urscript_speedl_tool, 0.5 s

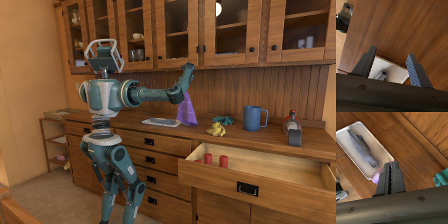R 114 92 1408, -14 66 74, 83 -33 45, 2. L -310 270 1672, 1 100 0, 25 0 97, 56. Base. Camera 599, -1 20 98, 100 3 0

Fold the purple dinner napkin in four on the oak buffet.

speedl(in_tool([0.114, -0.018, -0.116, 0.07, 0.13, 0.06]), a=5) # right
rq_move(248) # right
speedl(in_tool([0.000, 0.000, 0.000, 0.00, 0.00, 0.00]), a=5) # left
rq_move(126) # left
set_base([0.000, 0.000, 0.000])
